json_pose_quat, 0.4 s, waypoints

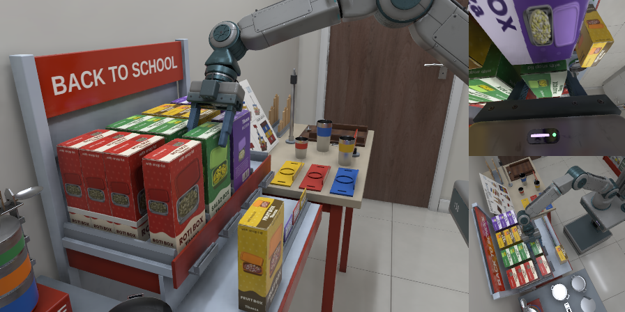R 711 122 249, 6 56 -83, -99 11 1, 65. Base. Camera 451 785 478, 27 -90 -35, -96 -28 -2
{"arm": {"position": [0.711, 0.122, 0.249], "rotation": [0.218, -0.635, 0.714, 0.199], "gripper": 0.065}, "base": [0.000, 0.000, 0.000]}

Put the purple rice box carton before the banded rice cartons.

{"arm": {"position": [0.710, 0.115, 0.260], "rotation": [0.217, -0.635, 0.714, 0.199]}}
